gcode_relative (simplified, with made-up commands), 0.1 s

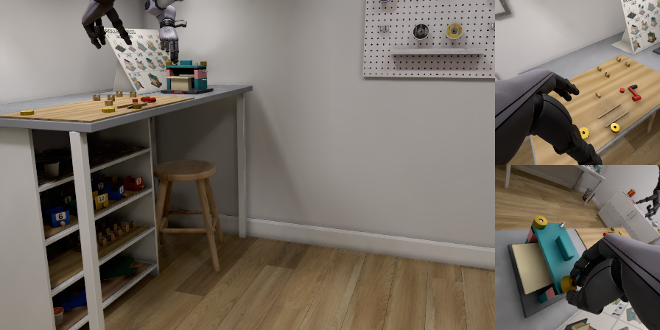R 359 -502 942, 0 0 -100, -58 82 0, 16, tips 14 30 124, 22 65 125, 5 57 124, -12 43 56, -28 40 51. L 160 200 1010, -12 -41 -90, -98 22 3, 96, tips 15 10 124, 26 -104 125, 5 -104 126, -11 -40 66, -27 -38 59. Base. Camera -689 1386 998, 34 -91 -24, -94 -35 -1

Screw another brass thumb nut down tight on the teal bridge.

T1 G91 G1 X0.5 Y0.1 Z-1.2 A0.0 B0.0 C0.0 S1.5
